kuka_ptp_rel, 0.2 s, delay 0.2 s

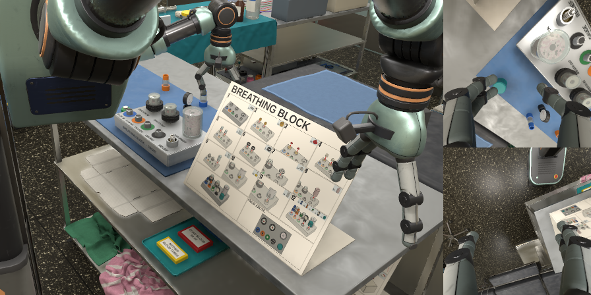R joints -14 129 120 118 -59 -63, 410 -385 363, 0 0 -100, 0 100 0, 126, tips 0 -75 146, 12 74 147, -12 74 147. L joints 17 32 95 34 -111 -24, 483 411 167, -1 0 -100, -90 44 0, 65, tips 0 42 145, 12 -41 147, -12 -40 146. Torso joints 861. Base. Camera 20 -787 736, 32 80 -51, 94 -34 6

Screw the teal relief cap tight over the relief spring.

R: PTP_REL {A1 0.16, A2 -0.19, A3 0.10, A4 -0.18, A5 -0.15, A6 0.12}
L: PTP_REL {A1 5.91, A2 -2.92, A3 -13.35, A4 -5.15, A5 6.49, A6 -3.17}
L: GRIP(65.8)
